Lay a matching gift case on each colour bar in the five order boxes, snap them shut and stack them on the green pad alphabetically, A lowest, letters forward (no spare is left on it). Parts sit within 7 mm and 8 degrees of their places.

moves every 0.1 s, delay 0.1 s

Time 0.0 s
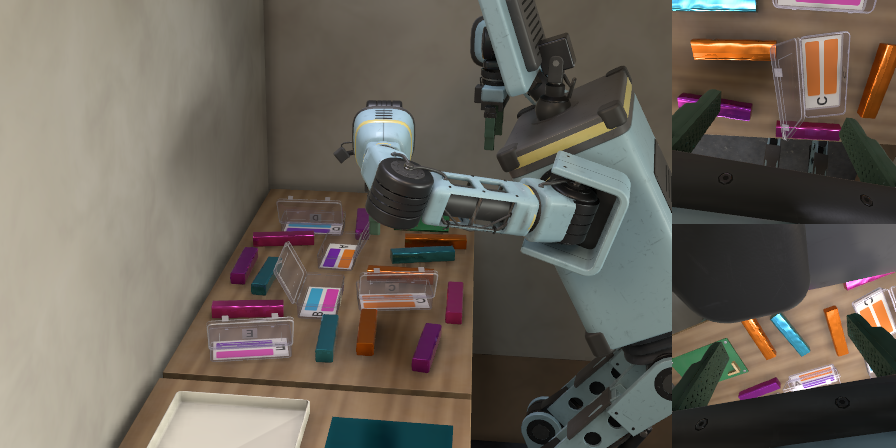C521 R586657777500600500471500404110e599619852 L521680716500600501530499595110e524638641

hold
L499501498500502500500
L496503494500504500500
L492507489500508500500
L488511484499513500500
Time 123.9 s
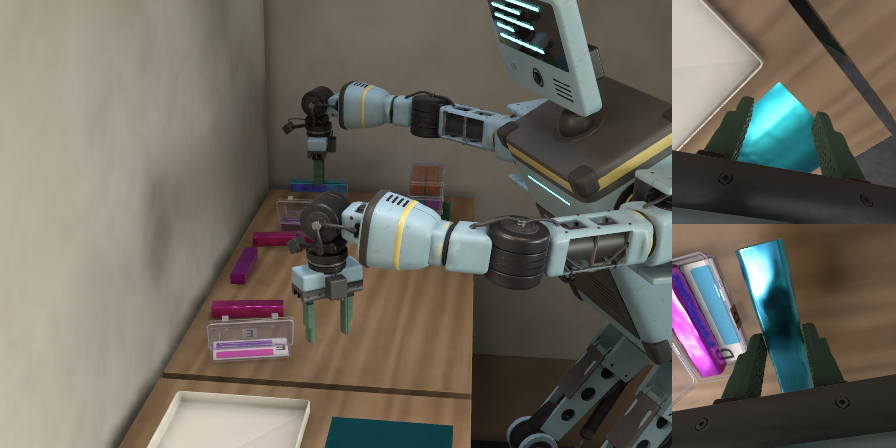C521 R487713869500600500510500599034e556658834 L494697626500600500590500543054e568651608

R500500500
hold
R500500499
R498500494
R496501486500500501500
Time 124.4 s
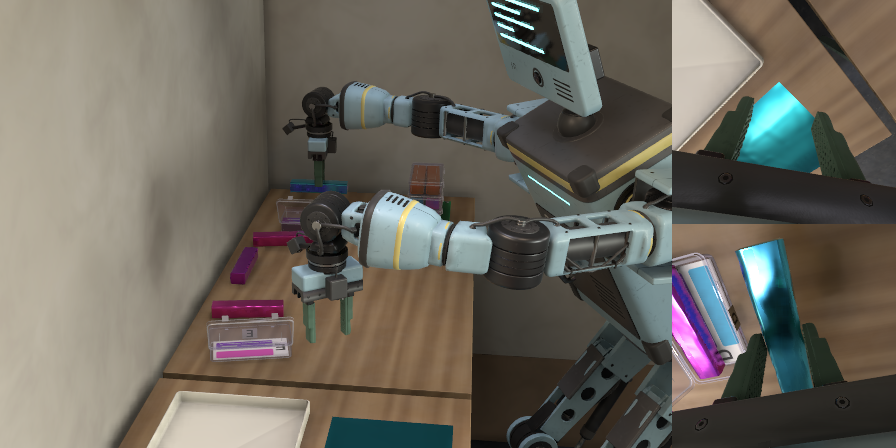C521 R487713869499600500510500599034e557658834 L494697626500600500590500543054e568651608

R494501475500500503500
R493501466500500504500
R492502462500499504500
R493504465500499504500
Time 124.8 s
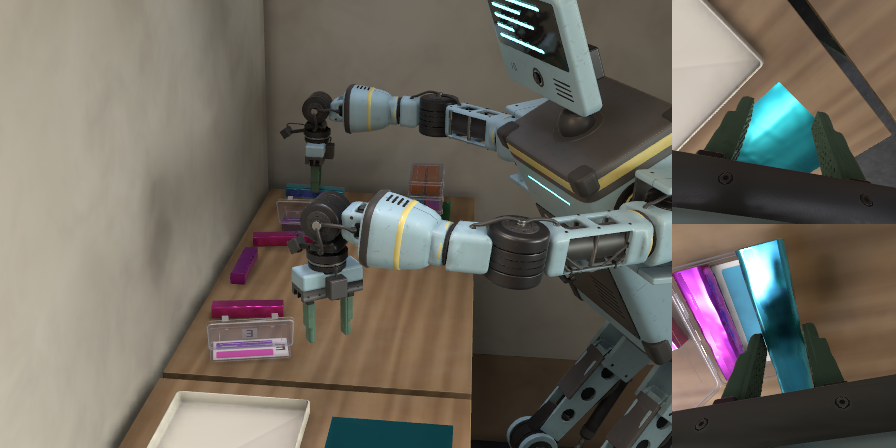C521 R485713859496600500510500599034e562658838 L494697626500600500590500543054e568651608

R496508475500500503500
R499511486
R501512493
R502511498
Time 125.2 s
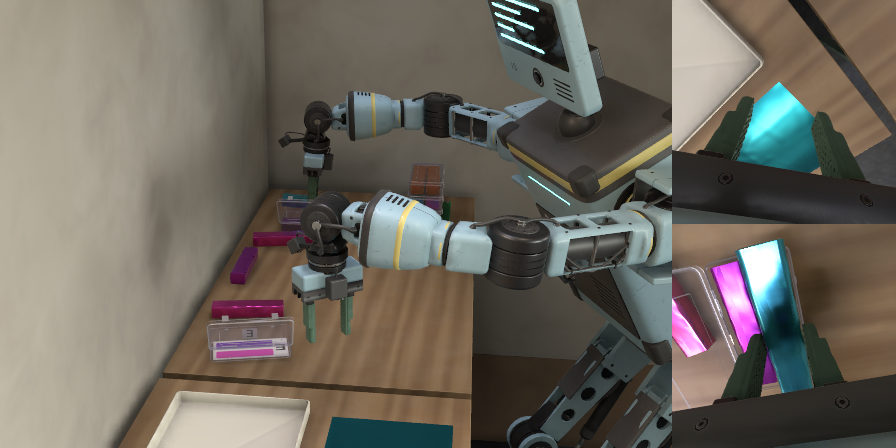C521 R483717848492600501510500600034e564659839 L494697626500600500590500543054e568651608

R504509500
R505505499
R504504500500500498500
R501506500500500496500
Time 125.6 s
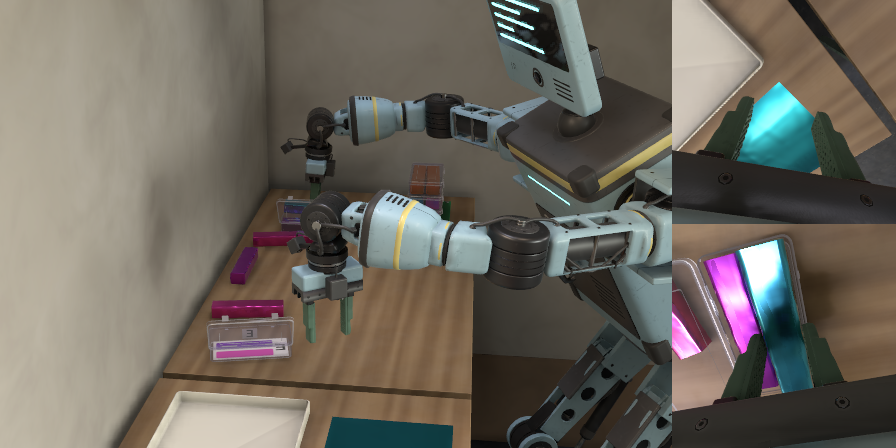C521 R485721847492600501510500600034e566659840 L494697626500600500590500543054e568651608

R498509500499500495500
R497510500499500495500
R498508500500500497500
R499505500
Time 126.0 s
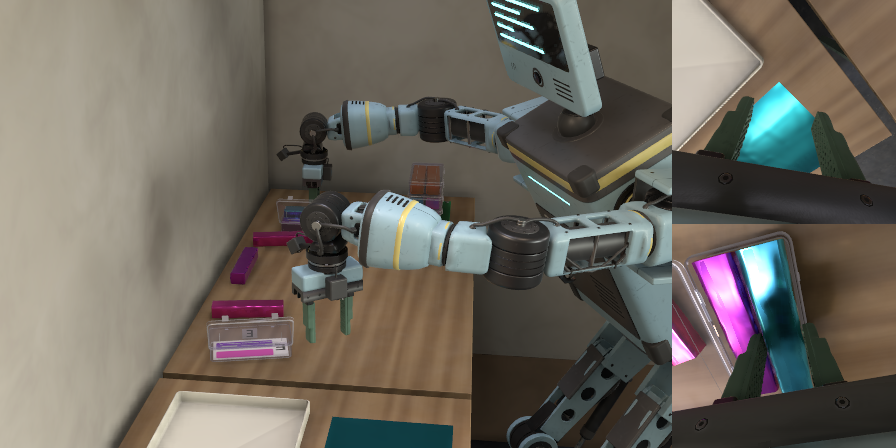C521 R484724847499600499510501600034e561661837 L494697626500600499590500543054e568651608

R500503501500500499500
R500501500
hold
hold
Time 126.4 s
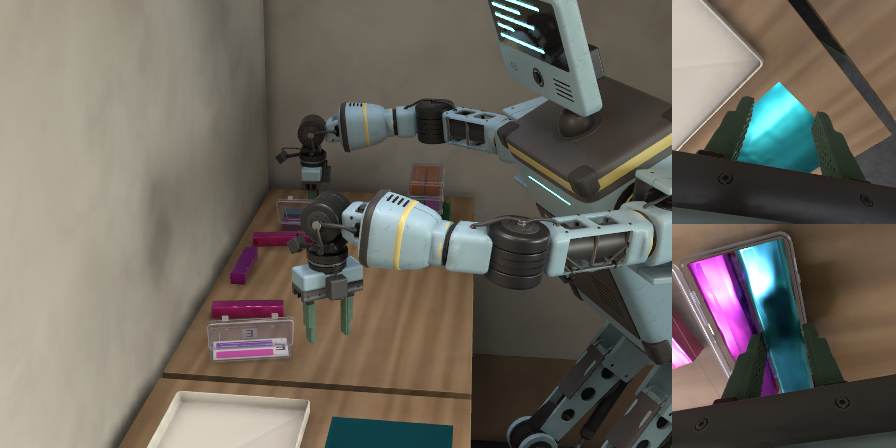C521 R484725847500600500510500600034e560662836 L494697626500600500590500543054e568651608

R500500500500500500505
hold
hold
hold
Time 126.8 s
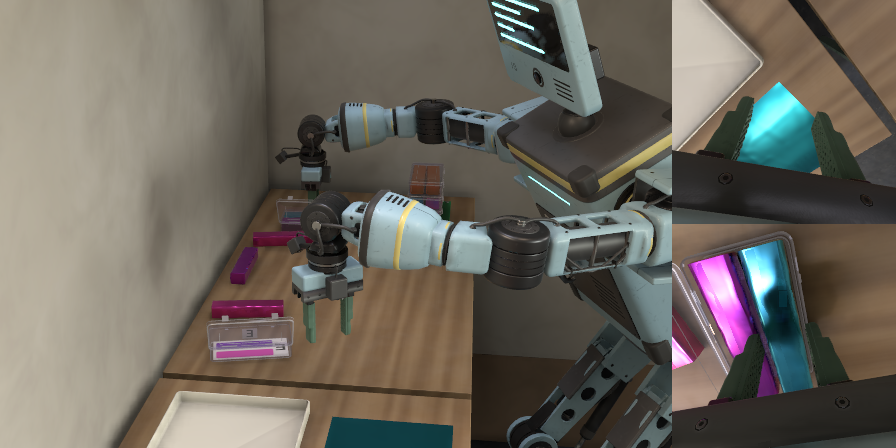C521 R484725847500600500510500600039e560662836 L494697626500600500590500543054e568651608

R500499500
R500494500
R500486499500500500523
R500473495
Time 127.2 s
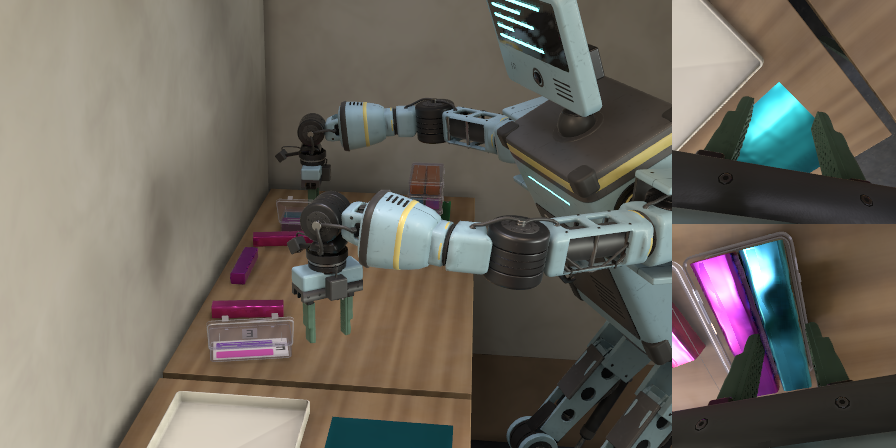C521 R484725847500600500509500600039e560661836 L494697626500600500590500543054e568651608

R499462488
R498457480
R497458473e496488498
R496468465e496488497
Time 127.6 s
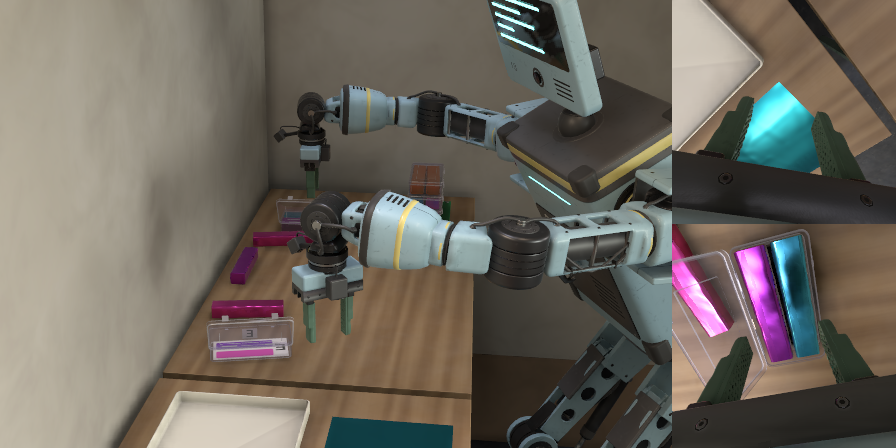C521 R484710842500600500509500600062e561658837 L494697626500600499590500543054e568651608

R496482459e494494495
R496499461
R497513468500500500500
R498524482
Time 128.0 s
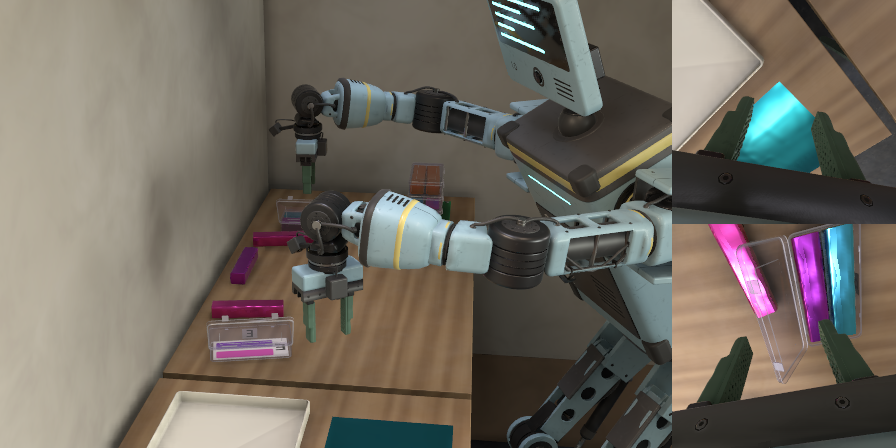C521 R482702825500600500510500600062e558655835 L494697626500600500590500543054e568650608

R499527495
R501521510
R502510522
R503499528
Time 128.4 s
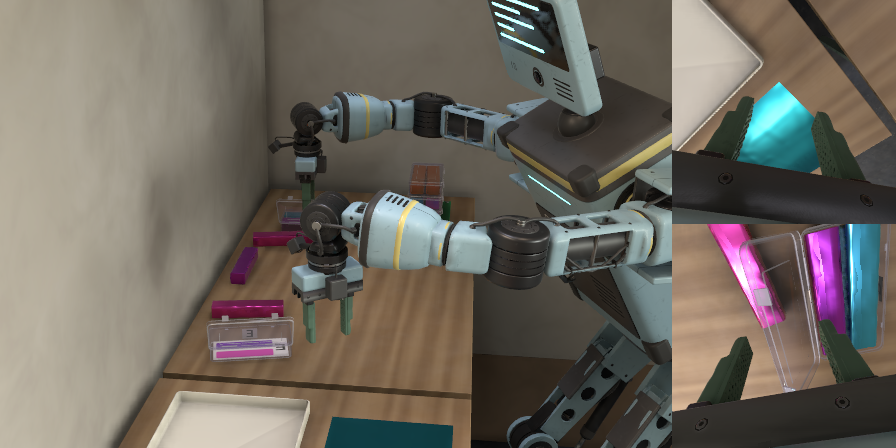C521 R482711825500600500509500600062e558658835 L494697626500600500590500543054e568651608

R503492529
R503491531
R503493532
R503499533
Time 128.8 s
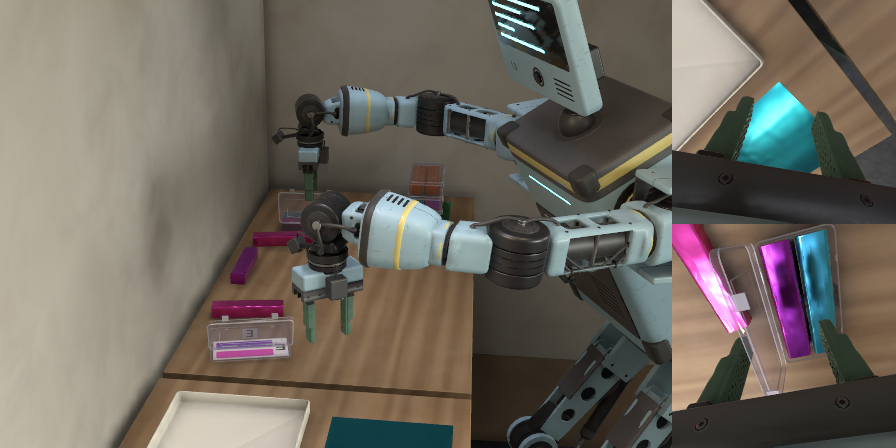C521 R483709838500600500509500600062e560657837 L494697626500600500590500543054e568651608

R503506533
R503514532
R502519529
R502522524
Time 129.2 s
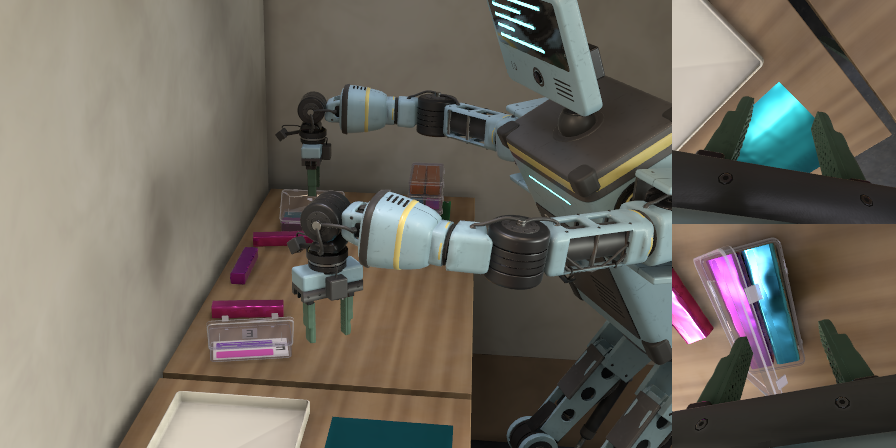C521 R484711850500600500509500600062e560658837 L494697626500600500590500543054e568651608

R501523518
R501521512
R501517507
R500512503
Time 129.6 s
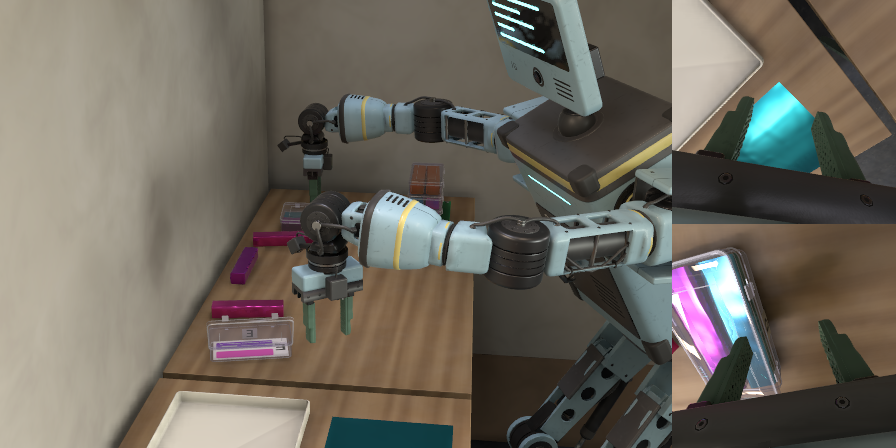C521 R485721858500600500509500600062e558661835 L494697626500600500590500543054e568651608

R500508500
R500507500
R500508500
R500510500
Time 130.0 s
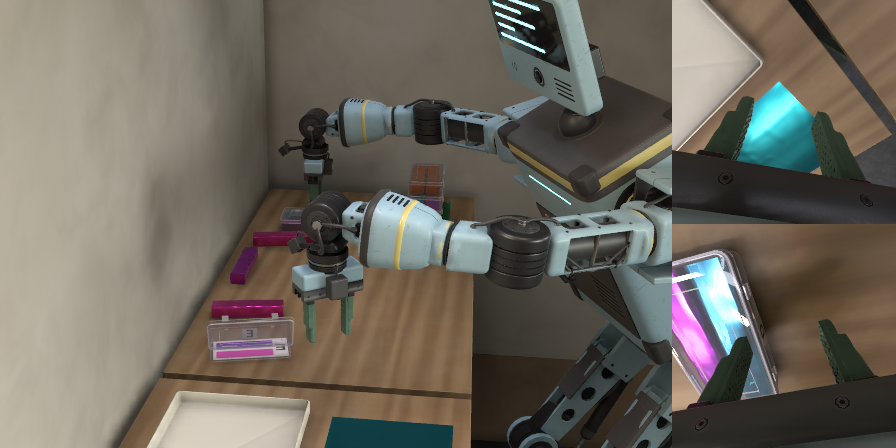C521 R485725859499600499510501600062e558662835 L494697626500600500590500543054e568651608

R500510500
hold
R500510500
hold
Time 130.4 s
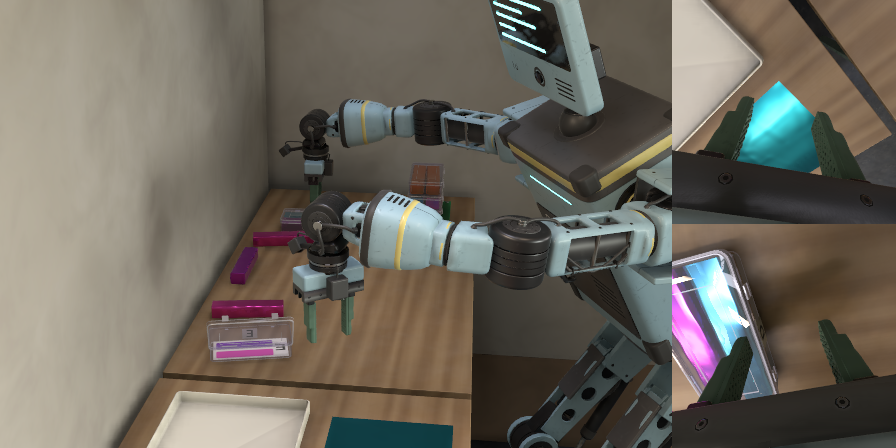C521 R485725859499600498510502600062e558662835 L494697626500600500590500543054e568651608

hold
R500501500
R499493499
R498486494
R497483488501500500540
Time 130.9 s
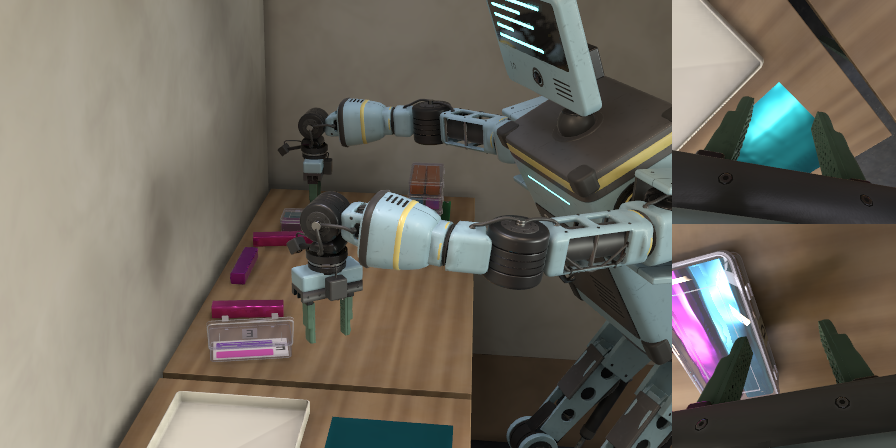C521 R485723859500600499509501600062e558662835 L494697626500600499590500543054e568651608

R495488481501500500540
R493496476500500500537
R493500474
R494500476e496497498
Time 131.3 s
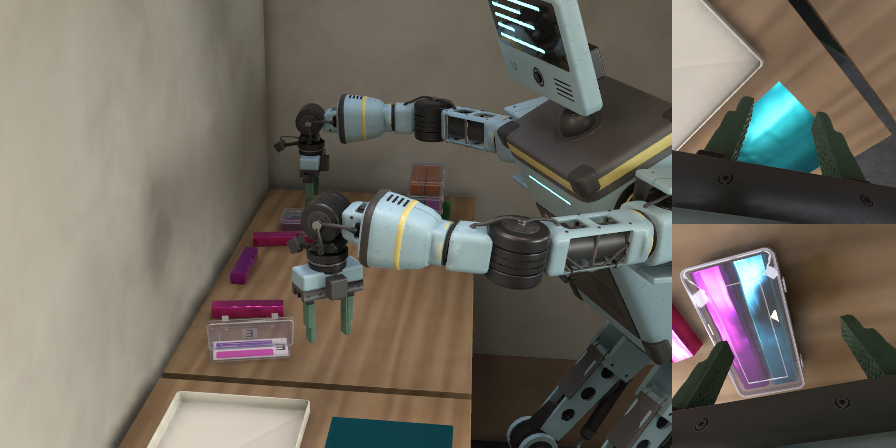C521 R482719850500600500509500600106e558660835 L494697626500600499590500543054e568651608

R495500482
R496500488
R499501495
hold
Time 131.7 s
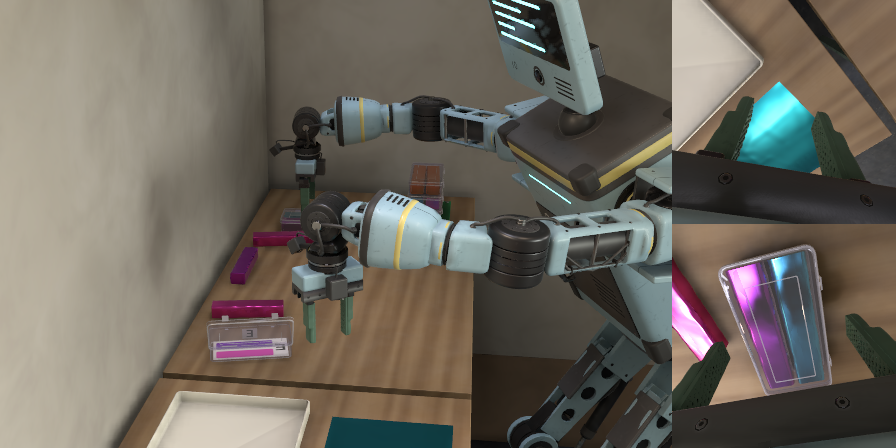C521 R480719843500600500509500600108e557660834 L494697626500600500590500543054e568650609

hold
R503503500
R506508499
R508515500
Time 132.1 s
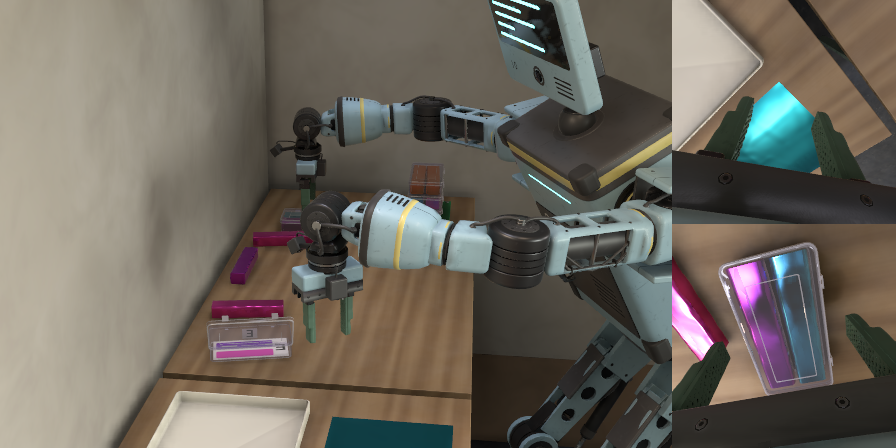C521 R481720843500600500509500600108e558660835 L494697626500600500590500543054e568650609

R507520500
R504520500
R501517500501500500500
R500512500
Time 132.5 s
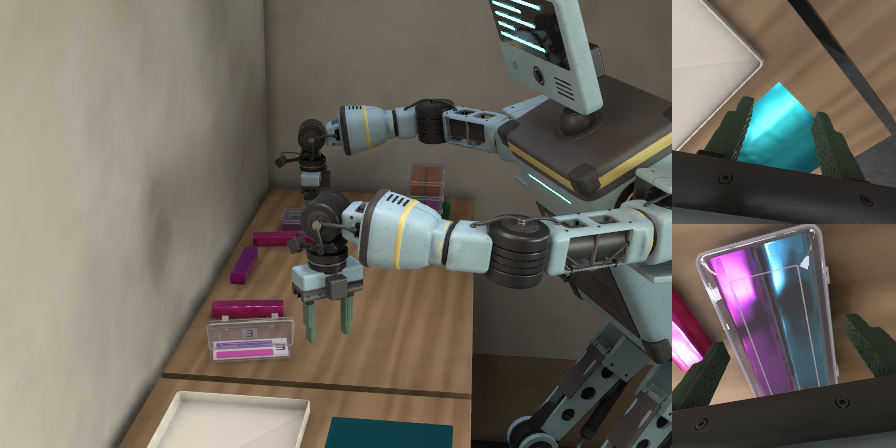C521 R484728843500600500509500600108e560661836 L494697626500600500590500543054e568650609

R500507500500500500500
hold
hold
R500500500500500500476
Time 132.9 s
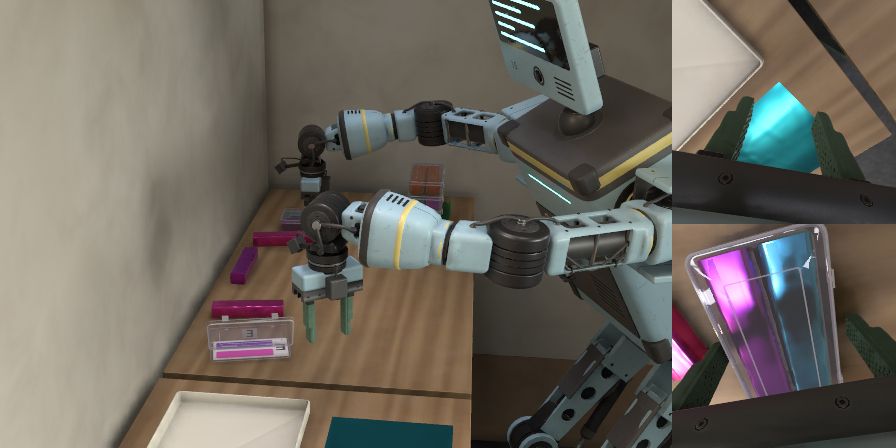C521 R484731843500600500509500600108e559662836 L494697626500600500590500543054e568650609

hold
hold
hold
hold
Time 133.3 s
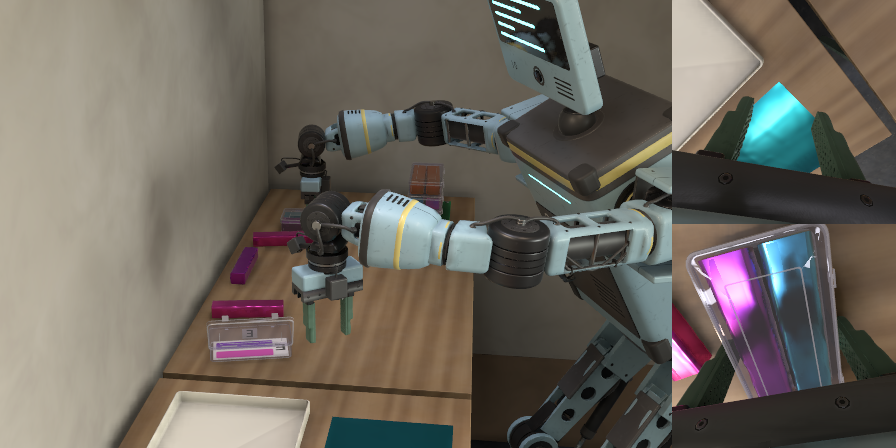C521 R484731843500600500509500600087e559662836 L494697626500600500590500543054e568650609

hold
R501494500500501500500
R503487501500502500500
R509478503500507500500
R516471505500513500500
R521467506500517500500
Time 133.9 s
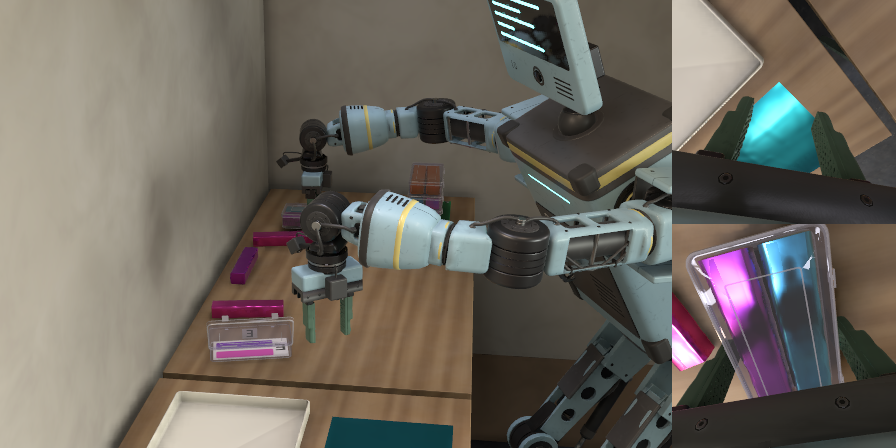C521 R485726843500600500514500599087e562661838 L494697626500600500590500543054e568650609

R523468506500518500500
R522470507500518499500
R522471507500518499500
R522474506500518500500
